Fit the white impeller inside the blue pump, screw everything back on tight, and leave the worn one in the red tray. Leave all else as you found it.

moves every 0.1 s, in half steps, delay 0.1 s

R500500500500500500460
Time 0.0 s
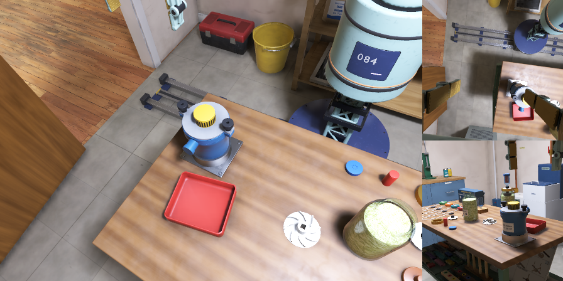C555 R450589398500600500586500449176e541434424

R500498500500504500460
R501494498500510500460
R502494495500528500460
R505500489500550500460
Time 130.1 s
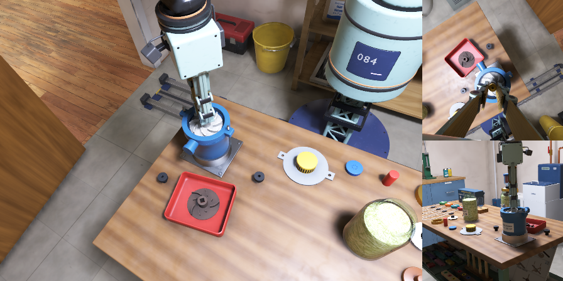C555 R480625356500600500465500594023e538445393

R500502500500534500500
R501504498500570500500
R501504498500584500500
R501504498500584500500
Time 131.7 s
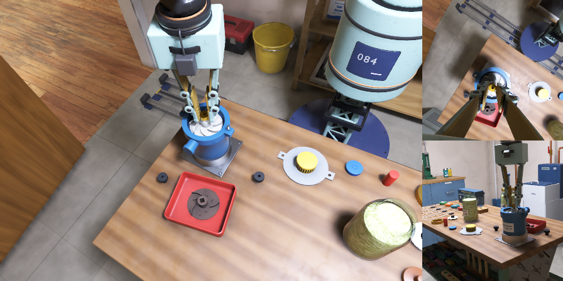C555 R480626356500600500597500476023e538445393

R500504500500584500500
R501504498500582500500
R501504498500582500500
R500504500498584499500
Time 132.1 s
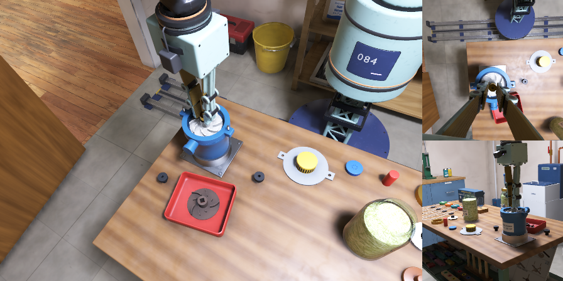C555 R480626356500600500565500424023e538445393

R500504500500584500500
R500504500500584500500
R501504498500584500500
R500504500498584499500
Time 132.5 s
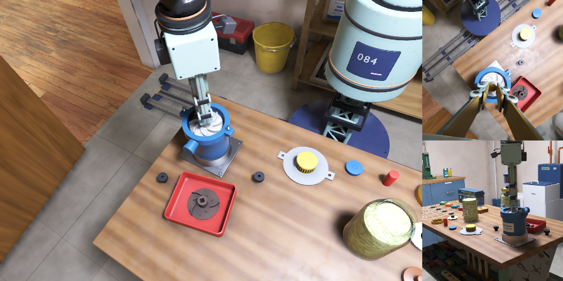C555 R480626356500600500509500400023e537445393

R500504500500584500500
R500502500500582500500
R500502500500584500500
R500502500500584500500
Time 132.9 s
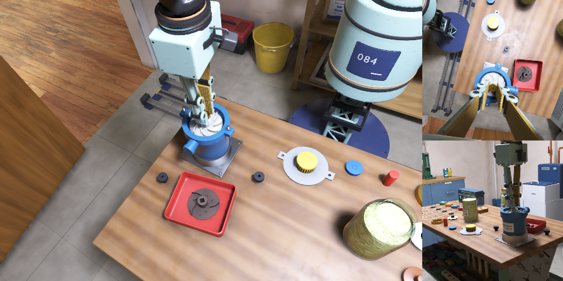C555 R480626356500600500450500414023e537445393

R500502500500584500500
R500502500500582500500
R500502500500582500500
R500502500500584500500
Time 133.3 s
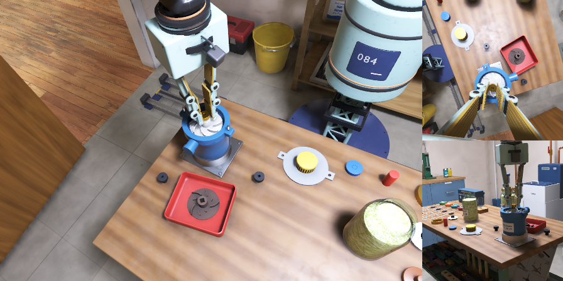C555 R480626356500600500409500459023e537445393

R500500500499584502500
R500500500500582500500
R500500500500582500500
R500500500500582500500
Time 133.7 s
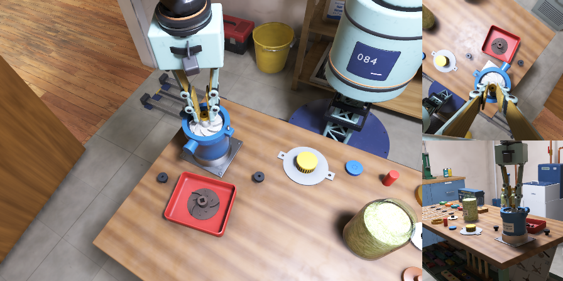C555 R480626356500600500402500520023e537445393

R501500498500582500500
R501500498500574500510
R501500498500542500507
hold
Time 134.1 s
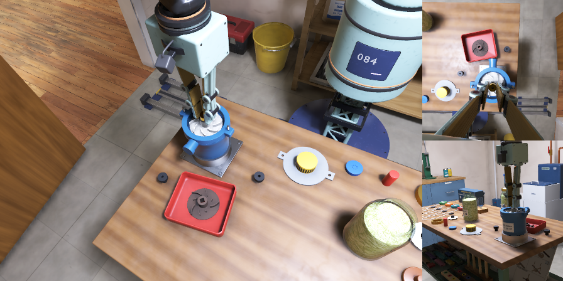C555 R480626356500600500427500569027e537445393

hold
R500500500500490500500
R500500500500460500500
R500500500500430500500
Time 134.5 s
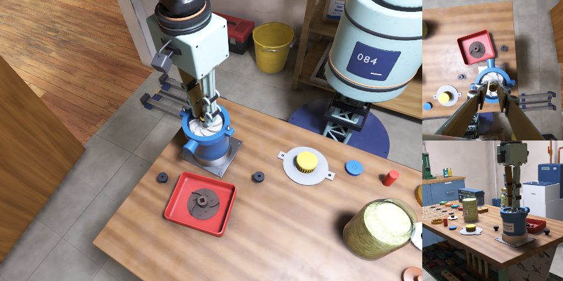C555 R480626356500600500424500565030e537445393

R500500500500418500500
R500500500500416500500
R500500500500416500500
R500500500500416500500
